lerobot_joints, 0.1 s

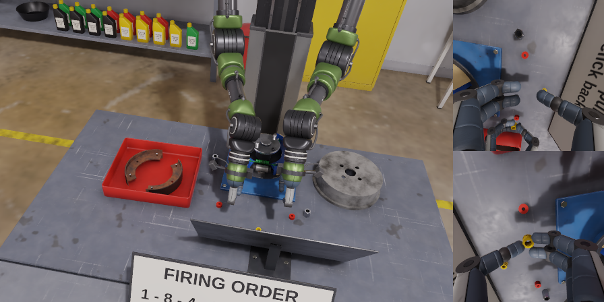R joints -18 18 65 -17 -49 -151, 604 -75 909, -6 1 -100, -100 8 6, 7, tips 0 -14 129, 12 13 131, -12 7 130. L joints -17 20 71 -14 -57 -155, 625 74 965, -6 -1 -100, 100 6 -6, 22, tips 0 20 130, 12 -19 130, -12 -19 130. Torso joints 821. Base. Camera 1408 -45 1821, -74 -6 -67, -15 99 7
{"right_j1.pos": -17.8, "right_j2.pos": 18.1, "right_j3.pos": 64.7, "right_j4.pos": -16.8, "right_j5.pos": -49.3, "right_j6.pos": -150.6, "right_grip.pos": 5, "right_thumb_x.pos": 0.0, "right_thumb_y.pos": -13.9, "right_thumb_z.pos": 129.0, "right_index_x.pos": 11.5, "right_index_y.pos": 12.9, "right_index_z.pos": 130.5, "right_middle_x.pos": -11.5, "right_middle_y.pos": 7.3, "right_middle_z.pos": 129.8, "left_j1.pos": -17.1, "left_j2.pos": 20.0, "left_j3.pos": 71.3, "left_j4.pos": -14.2, "left_j5.pos": -57.0, "left_j6.pos": -155.3, "left_grip.pos": 18, "left_thumb_x.pos": 0.0, "left_thumb_y.pos": 20.3, "left_thumb_z.pos": 129.6, "left_index_x.pos": 11.5, "left_index_y.pos": -19.0, "left_index_z.pos": 130.4, "left_middle_x.pos": -11.5, "left_middle_y.pos": -19.0, "left_middle_z.pos": 130.3, "t1.pos": 820.6, "forward.pos": 0.0, "left.pos": 0.0, "turn_left.pos": 0.0}

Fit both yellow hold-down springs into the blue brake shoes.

{"right_j1.pos": -13.0, "right_j2.pos": 15.1, "right_j3.pos": 76.8, "right_j4.pos": -11.7, "right_j5.pos": -57.1, "right_j6.pos": -159.3, "right_grip.pos": 3, "right_thumb_x.pos": 0.0, "right_thumb_y.pos": -12.5, "right_thumb_z.pos": 128.2, "right_index_x.pos": 11.5, "right_index_y.pos": 10.2, "right_index_z.pos": 129.0, "right_middle_x.pos": -11.5, "right_middle_y.pos": 7.9, "right_middle_z.pos": 129.7, "left_j1.pos": -18.1, "left_j2.pos": 27.4, "left_j3.pos": 61.1, "left_j4.pos": -15.3, "left_j5.pos": -54.7, "left_j6.pos": -153.4, "left_grip.pos": 18, "left_thumb_x.pos": 0.0, "left_thumb_y.pos": 20.2, "left_thumb_z.pos": 129.0, "left_index_x.pos": 11.5, "left_index_y.pos": -18.8, "left_index_z.pos": 130.1, "left_middle_x.pos": -11.5, "left_middle_y.pos": -18.9, "left_middle_z.pos": 130.0, "t1.pos": 820.5, "forward.pos": 0.0, "left.pos": 0.1, "turn_left.pos": 0.0}
